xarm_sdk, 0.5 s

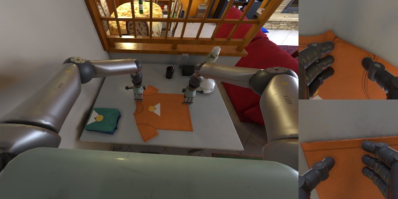R 602 -274 35, 0 0 -100, -100 0 0, 41, tips 0 -30 145, 23 29 147, 0 29 147, -23 29 147. L 607 111 41, 1 0 -100, 100 1 1, 42, tips 0 30 145, 23 -29 147, 0 -29 147, -23 -29 147. Base. Head 3 56. Camera 128 3 722, 56 3 -83, 5 -100 0
right.set_servo_cartesian([601.9, -273.6, 35.2, 179.9, -0.3, -90.0])
right.set_gripper_position(277)
right.move_thumb(0.0, -30.1, 145.1)
right.move_index(23.0, 28.7, 146.7)
right.move_middle(0.0, 28.7, 146.7)
right.move_ring(-23.0, 28.7, 146.7)
left.set_servo_cartesian([606.7, 110.6, 40.8, 179.7, 0.1, 90.4])
left.set_gripper_position(282)
left.move_thumb(0.0, 30.2, 144.9)
left.move_index(23.0, -29.4, 146.7)
left.move_middle(0.0, -29.4, 146.7)
left.move_ring(-23.0, -29.4, 146.7)
base.move(0.0, 0.0, 0.0)
head.move(3.1, 56.0)

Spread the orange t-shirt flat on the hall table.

right.set_servo_cartesian([606.0, -278.3, 23.5, 179.3, 0.2, -90.0])
right.set_gripper_position(278)
right.move_thumb(0.0, -30.8, 145.3)
right.move_index(23.0, 28.4, 146.3)
right.move_middle(0.0, 28.4, 146.3)
right.move_ring(-23.0, 28.4, 146.3)
left.set_servo_cartesian([607.2, 109.2, 29.0, 179.7, -0.4, 90.4])
left.set_gripper_position(284)
left.move_thumb(0.0, 30.1, 145.0)
left.move_index(23.0, -29.8, 146.6)
left.move_middle(0.0, -29.8, 146.6)
left.move_ring(-23.0, -29.8, 146.6)
